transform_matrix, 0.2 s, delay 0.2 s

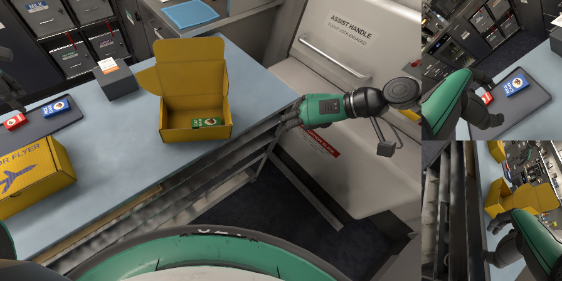R 428 -211 107, 34 9 -93, -4 100 9, 39, tips 15 20 124, 24 74 126, 6 74 125, -10 40 66, -22 39 60. L 451 581 131, 2 0 -100, -80 -60 -2, 56, tips 15 -11 125, 24 -82 126, 6 -83 126, -10 -40 66, -21 -39 60. Base. Head 4 56. Camera 82 5 556, 54 4 -84, 7 -100 0
right matrix: -0.938 -0.039 0.344 0.428 -0.007 0.996 0.094 -0.211 -0.346 0.086 -0.934 0.107; gripper: 0.039; thumb: 0.015 0.020 0.124; index: 0.024 0.074 0.126; middle: 0.006 0.074 0.125; ring: -0.010 0.040 0.066; little: -0.022 0.039 0.060
left matrix: 0.601 -0.799 0.024 0.451 -0.799 -0.601 -0.005 0.581 0.018 -0.016 -1.000 0.131; gripper: 0.056; thumb: 0.015 -0.011 0.125; index: 0.024 -0.082 0.126; middle: 0.006 -0.083 0.126; ring: -0.010 -0.040 0.066; little: -0.021 -0.039 0.060
base: 0.000 0.000 0.000
head: 0.067 0.977

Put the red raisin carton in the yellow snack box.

right matrix: -0.938 -0.039 0.345 0.429 -0.007 0.996 0.094 -0.211 -0.347 0.086 -0.934 0.107; gripper: 0.040; little: -0.021 0.039 0.060
left matrix: 0.722 -0.692 0.009 0.459 -0.692 -0.722 0.000 0.682 0.006 -0.006 -1.000 0.111
